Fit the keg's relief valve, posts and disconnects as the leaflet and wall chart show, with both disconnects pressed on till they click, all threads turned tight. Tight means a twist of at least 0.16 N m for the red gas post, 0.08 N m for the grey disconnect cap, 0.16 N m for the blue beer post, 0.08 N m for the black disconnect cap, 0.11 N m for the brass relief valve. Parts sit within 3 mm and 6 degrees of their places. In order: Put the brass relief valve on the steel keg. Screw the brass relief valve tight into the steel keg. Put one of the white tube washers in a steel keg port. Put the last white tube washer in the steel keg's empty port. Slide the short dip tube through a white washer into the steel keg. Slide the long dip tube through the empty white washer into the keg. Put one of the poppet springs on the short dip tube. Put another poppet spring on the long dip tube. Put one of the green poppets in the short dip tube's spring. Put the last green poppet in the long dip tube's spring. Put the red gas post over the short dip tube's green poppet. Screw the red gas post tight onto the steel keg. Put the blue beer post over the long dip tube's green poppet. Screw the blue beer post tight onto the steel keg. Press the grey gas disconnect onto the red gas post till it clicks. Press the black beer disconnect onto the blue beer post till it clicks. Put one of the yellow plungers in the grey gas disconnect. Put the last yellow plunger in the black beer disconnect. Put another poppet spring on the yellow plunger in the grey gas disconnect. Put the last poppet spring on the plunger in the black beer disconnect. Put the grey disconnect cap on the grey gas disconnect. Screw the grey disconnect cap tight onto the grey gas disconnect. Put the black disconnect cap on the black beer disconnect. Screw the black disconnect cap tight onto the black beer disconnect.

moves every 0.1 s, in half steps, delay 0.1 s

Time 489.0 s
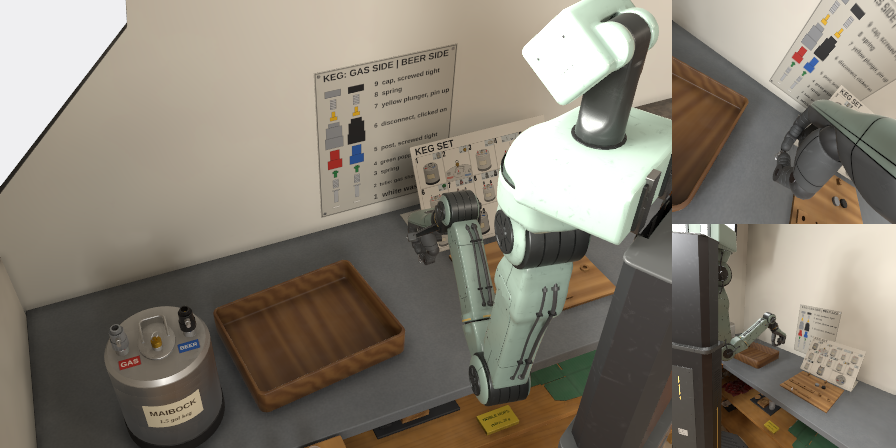C540 R540790565501600500471500596000t522544629i525567631m508554579r487551570e568778467

R405466468
R405466468
R403468467499500501500
R403468467
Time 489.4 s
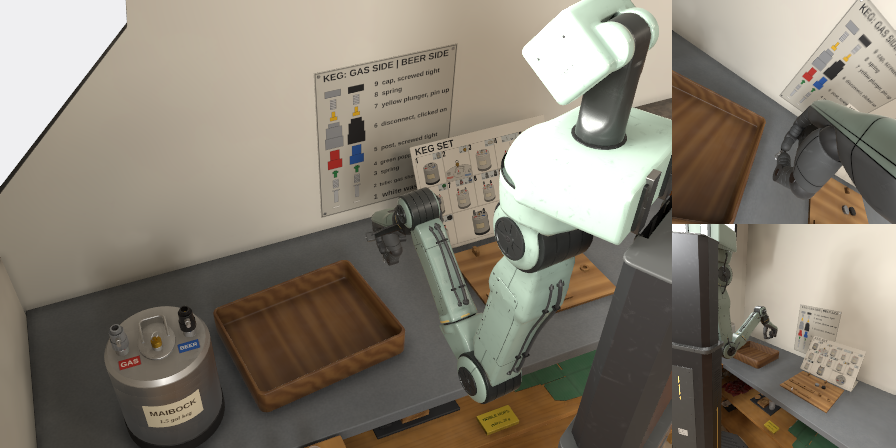C540 R515782557500600501473500596000t522544629i525567631m508554579r487551570e562778470

R403468467
R403468467499502501500
R403466467
R403466467
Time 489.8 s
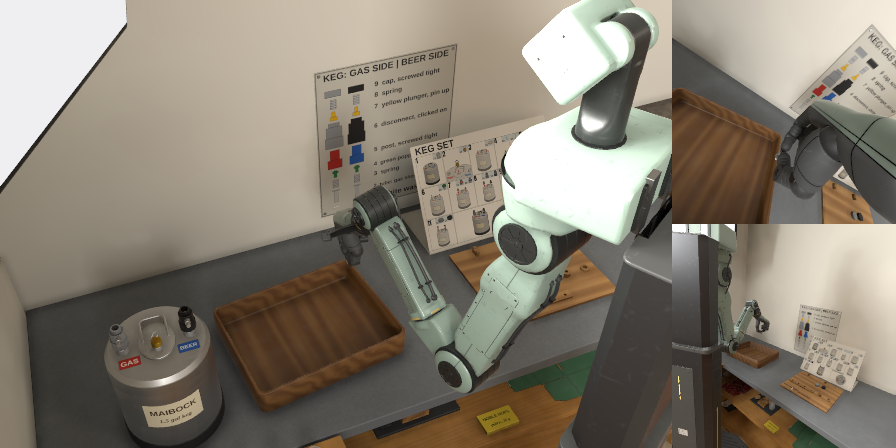C540 R496775550500600500474500597000t522544629i525567631m508554579r487551570e554776474

R403468467
R403468467500502500500
R403466467
R403466467499500501500
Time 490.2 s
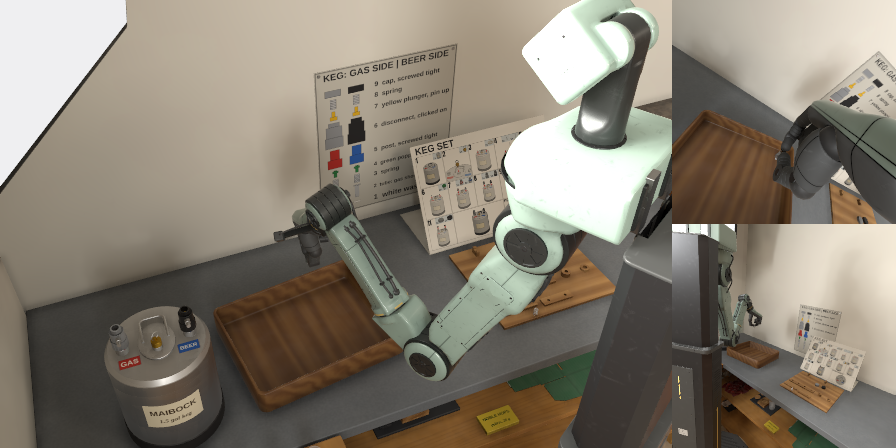C540 R474768543501600501475500597000t522544629i525567631m508554579r487551570e539771479

R405470465
R406472461499500501500
R407472457
R406474455500502500500
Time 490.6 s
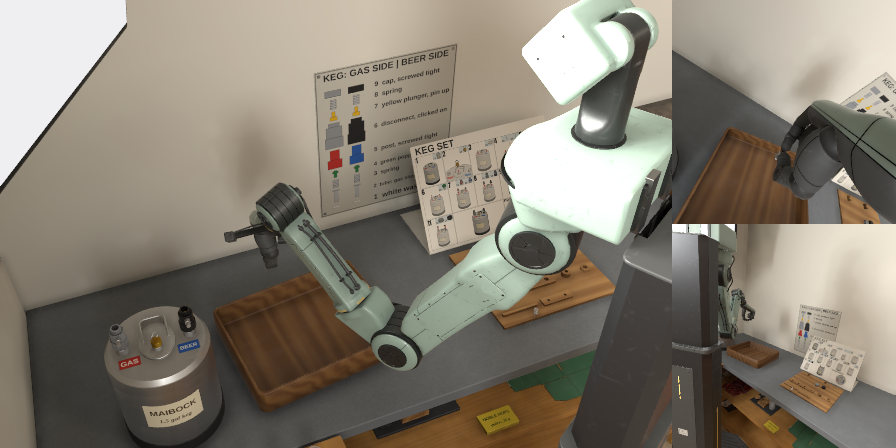C540 R453761534500600500475500597000t522544629i525567631m508554579r487551570e523764479

R407478451
R409480448
R411482447500500503500
R411484444
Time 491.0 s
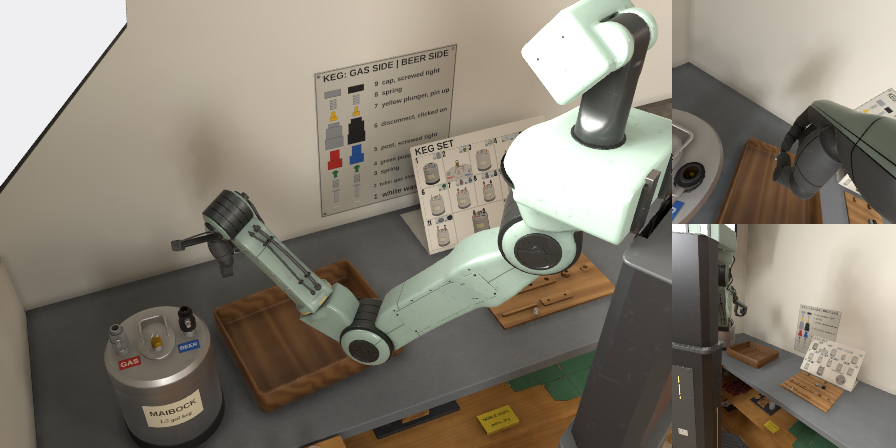C540 R430756522501600500477500597000t522544629i525567631m508554579r487551570e504753475

R413488441
R413488441499502501500
R413488441
R415488439
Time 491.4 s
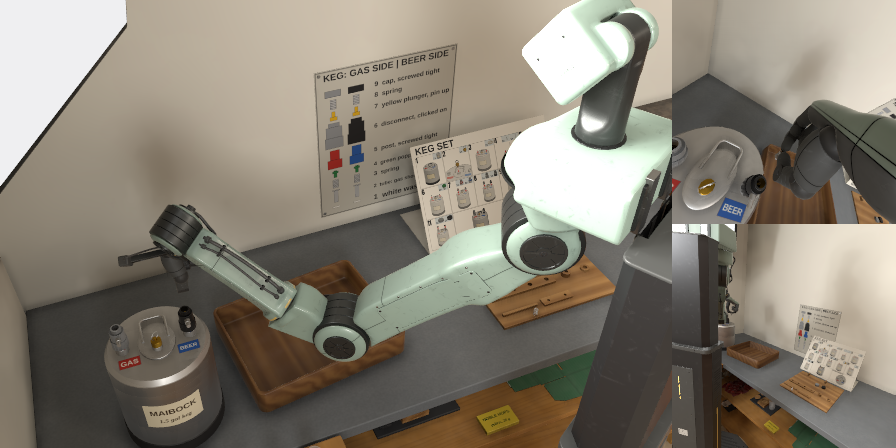C540 R410754508501600499478501598000t522544629i525567631m508554579r487551570e492742468

R415490439500500503500
R416490441500502503500
R423490445
R431492451
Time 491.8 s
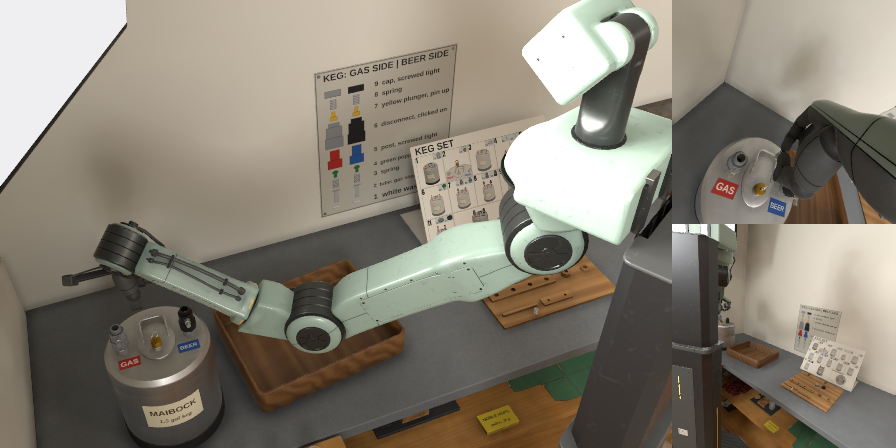C540 R393752497501600500479501598000t522544629i525567631m508554579r487551570e483730463

R449500467501500501500
R477516487
R496520499
Ri500497499m500500499
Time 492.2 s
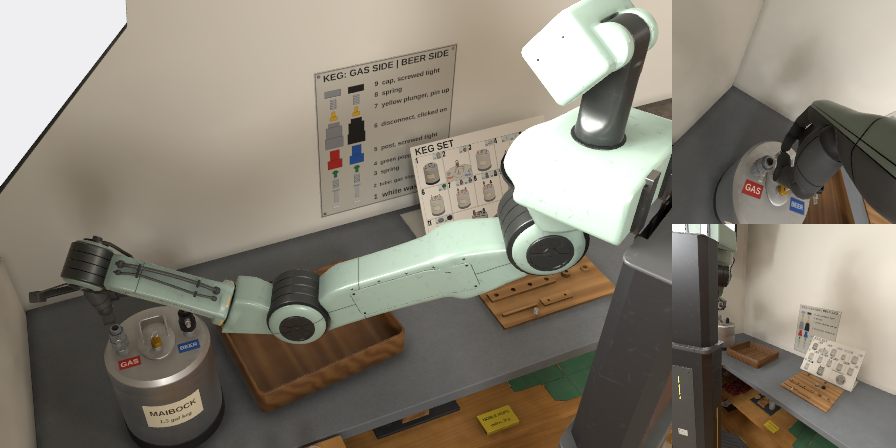C540 R384753490501600500479500598000t522544629i525567631m508554579r487551570e477719459

Rt501503499m500499501r500499501
R501502501499500501500m500499502r500499502
hold
Rm500500502r500500502
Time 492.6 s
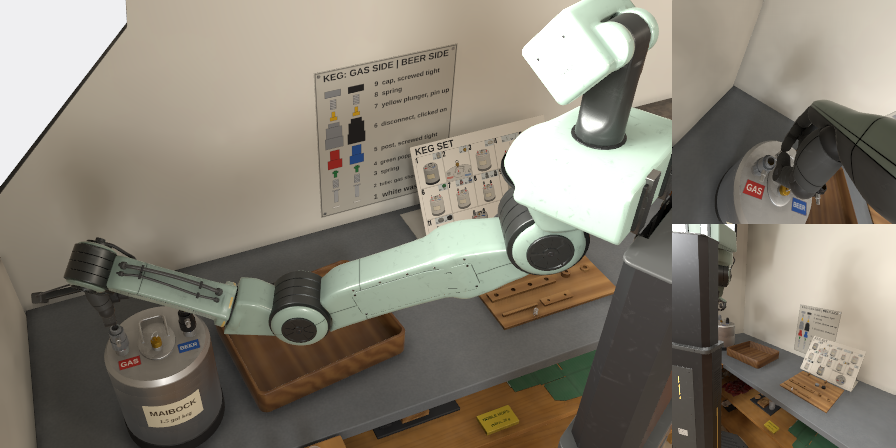C540 R384754490500600500479500598000t523544629i524567631m508553580r487550571e477720459

hold
hold
R501508499507500504500
R503516497515500508500
R503520497513500506500
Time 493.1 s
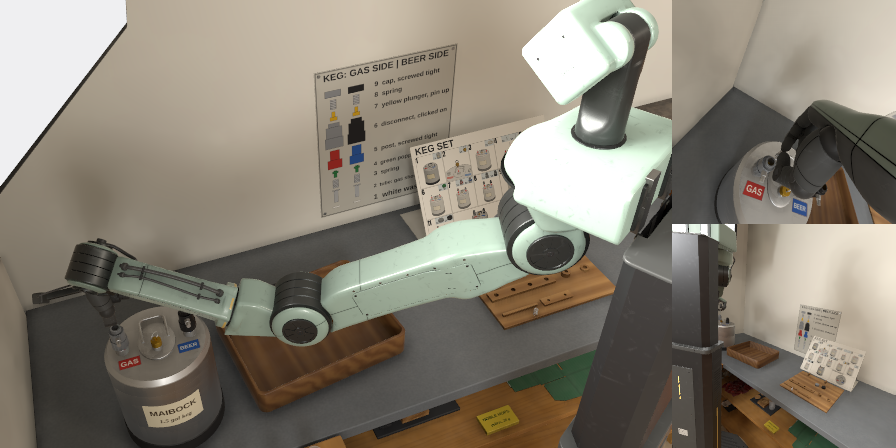C540 R385755491498600503479496598000t523544629i524567631m508553581r487550572e479724457

R503518497507500504500
R501512501
R500506503501500501500
hold
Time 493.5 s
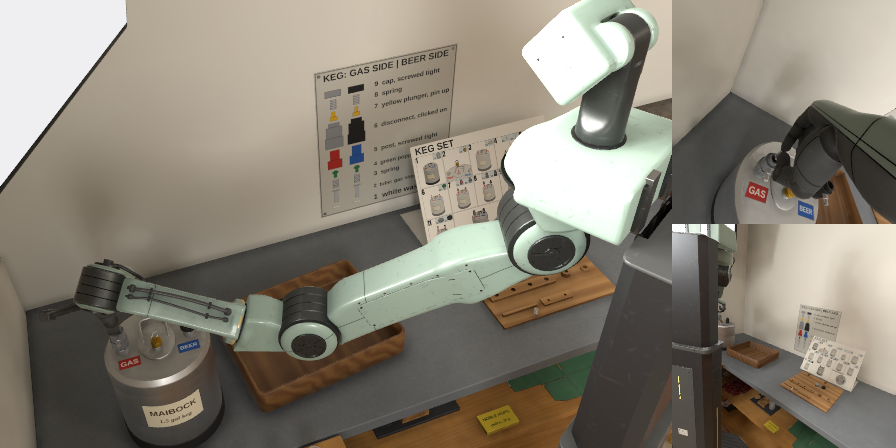C540 R385758490496600508479491597000t523544629i524567631m508553581r487550572e481727456

R501498499
hold
hold
hold
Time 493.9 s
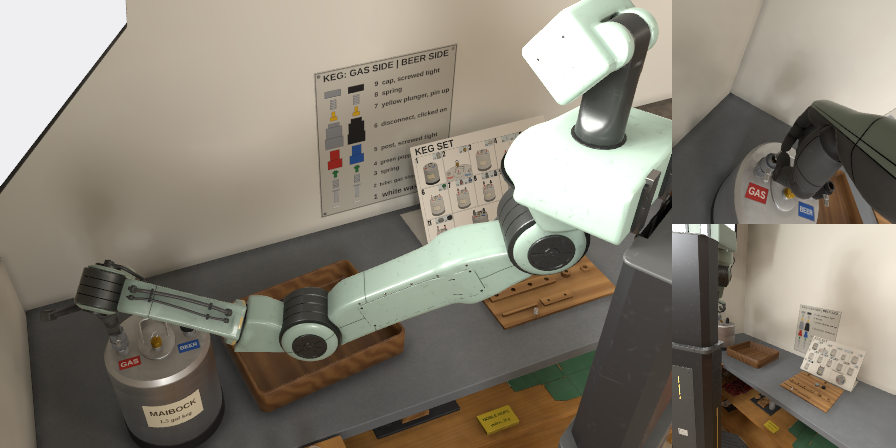C540 R385758490495599509479490597000t523544629i524567631m508553581r487550572e481727456

R500506500
R500510500
R500514500
R500514500
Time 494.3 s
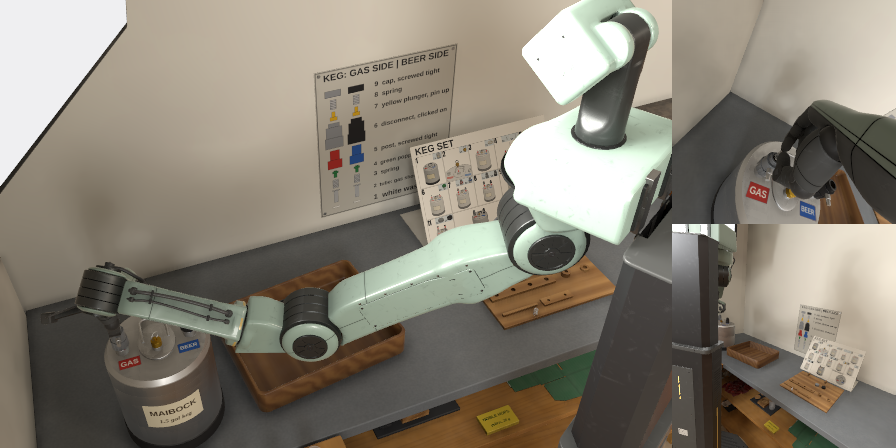C540 R385760490495600509479490597000t523544629i524567631m508553581r487550572e481728456

R500514500
R500512500
hold
hold
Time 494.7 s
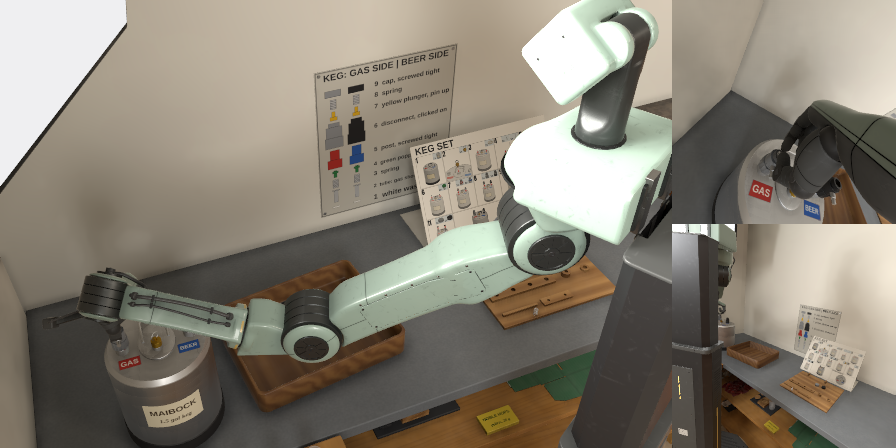C540 R385763490495600509479491597000t523544629i524567631m508553581r487550572e482728456

R501500501
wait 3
Rt500501499i500499499
Rt500499500i500499500
Ri500501500
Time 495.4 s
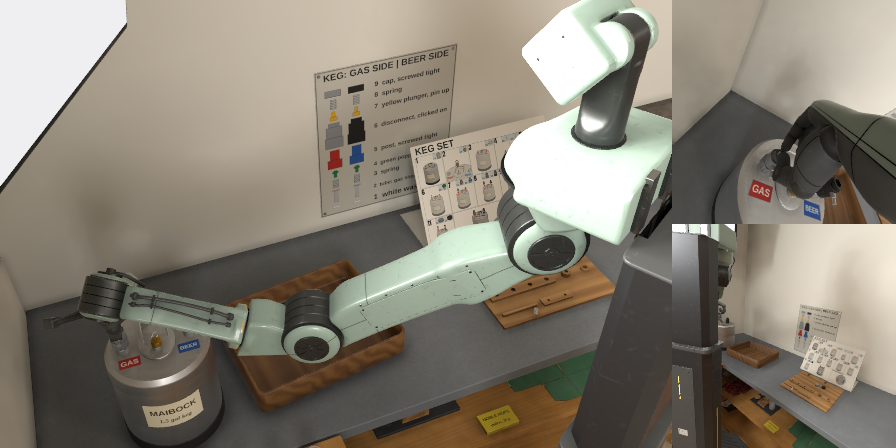C540 R385763491495600509479490597000t523543629i524567631m508553581r487550572e482729456

Rt500499500
Rt500498500i500504500m500500502r500499502
Rt500495500i499506500m500499504r500499504
Rm500500506r500499505
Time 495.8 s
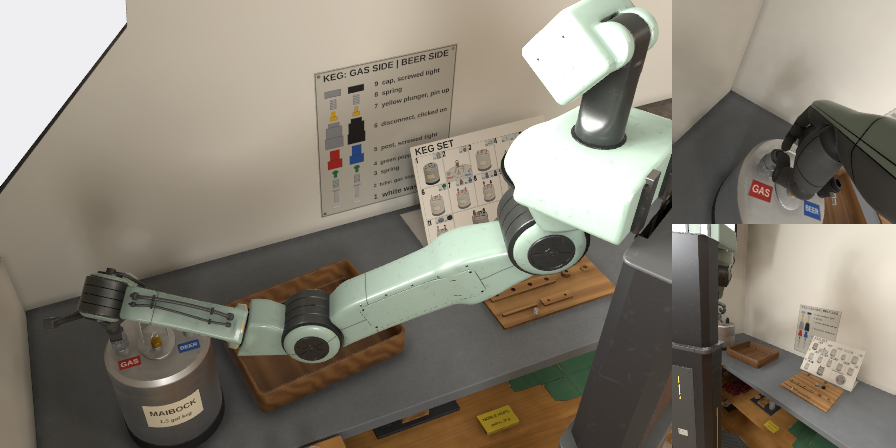C540 R385763491495600509479490597000t523542629i524570631m508553583r487549574e482729456

Rt499498500i499503499m500499504r500499504
Rm500500503r500499503
Rm500500502r500500502
Rm500501502
hold
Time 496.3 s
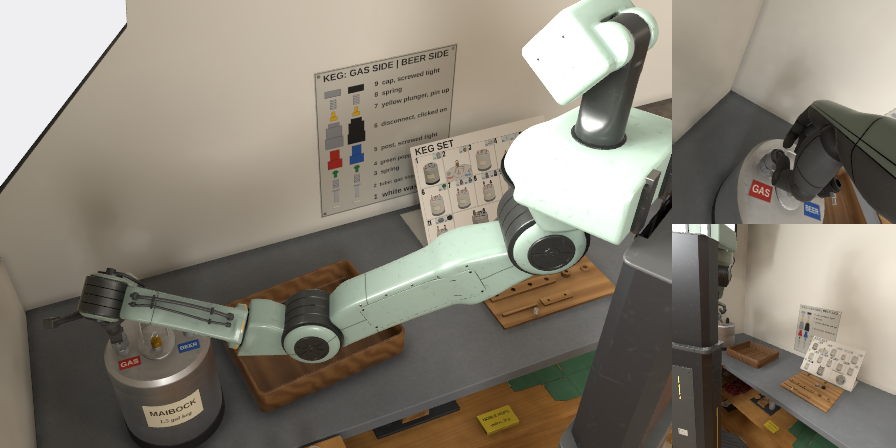C540 R385763491495600509479490597005t522539629i524574630m508552589r487549580e482729456

hold
R509488514500502500500
R520478532500504500500
R534488558500508500500
R548506578499510499500
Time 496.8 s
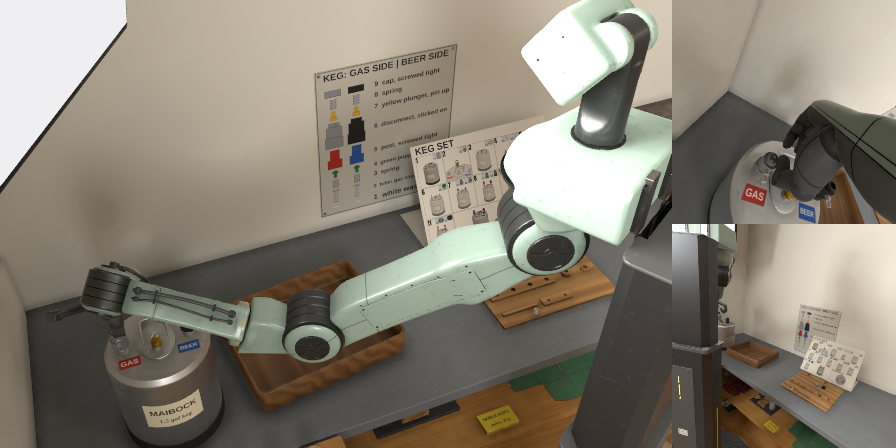C540 R388760495495599509482490598005t522539629i524574630m508553589r487549580e484731460

R554516589499512499500
R556518590499512499500
R561518585500512500500
R568518577500512500500
